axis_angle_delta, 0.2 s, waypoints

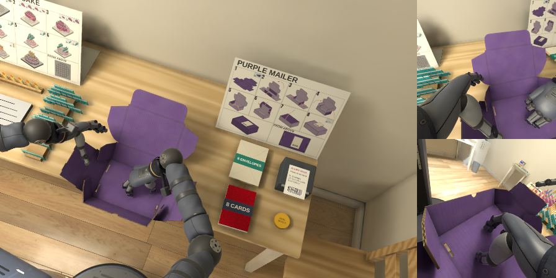R 468 -29 18, -14 -3 -99, -37 93 2, 55, tips 15 12 124, 24 81 125, 6 82 125, -10 40 67, -21 39 60. L 530 148 140, -14 -53 -84, -97 -8 22, 96, tips 15 24 117, 21 -118 117, 4 -118 118, -12 -118 115, -28 -114 95. Base. Camera 130 -278 1265, 44 6 -89, 31 -95 9

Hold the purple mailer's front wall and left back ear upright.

right position: -0.1 -0.1 -1.1; rotation: -0.98 0.12 -0.18 1.7; gripper: 6.1; thumb: 0.0 0.0 0.0; middle: -0.2 1.2 0.2; ring: 0.0 0.0 0.0; little: 0.0 0.0 0.0
left position: 1.9 -1.6 -1.2; rotation: -0.51 0.59 0.62 6.4; thumb: 0.0 -0.7 0.4; index: 0.0 0.5 0.3; middle: 0.0 0.5 0.3; ring: 0.0 0.6 0.4; little: 0.0 0.5 0.4
